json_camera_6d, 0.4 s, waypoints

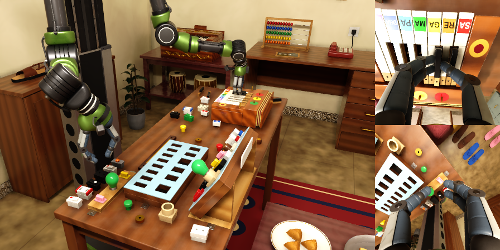R -245 84 920, 0 89 45, -87 22 -44, 24, tips 0 -21 145, 12 20 147, -12 20 147. L 265 -174 1682, -2 91 42, 44 -37 82, 7, tips 0 13 145, 12 -12 146, -12 -11 146. Base. Camera 1511, 0 -89 -45
{"right": {"position": [-0.245, 0.084, 0.920], "rotation": [0.488, 0.396, -0.778, -0.873, 0.219, -0.435], "gripper": 0.024, "thumb": [0.000, -0.021, 0.145], "index": [0.012, 0.020, 0.147], "middle": [-0.012, 0.020, 0.147]}, "left": {"position": [0.265, -0.174, 1.682], "rotation": [-0.897, -0.199, 0.395, 0.442, -0.369, 0.818], "gripper": 0.007, "thumb": [0.000, 0.013, 0.145], "index": [0.012, -0.012, 0.146], "middle": [-0.012, -0.011, 0.146]}, "base": [0.000, 0.000, 0.000]}

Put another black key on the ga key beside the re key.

{"right": {"position": [-0.245, 0.084, 0.920], "rotation": [0.488, 0.396, -0.778, -0.873, 0.219, -0.436], "gripper": 0.024, "thumb": [0.000, -0.021, 0.145], "index": [0.012, 0.020, 0.147], "middle": [-0.012, 0.020, 0.147]}, "left": {"position": [0.265, -0.174, 1.682], "rotation": [-0.897, -0.199, 0.394, 0.442, -0.368, 0.818], "gripper": 0.013, "thumb": [0.000, 0.016, 0.145], "index": [0.012, -0.014, 0.146], "middle": [-0.012, -0.013, 0.146]}, "base": [0.000, 0.000, 0.000]}
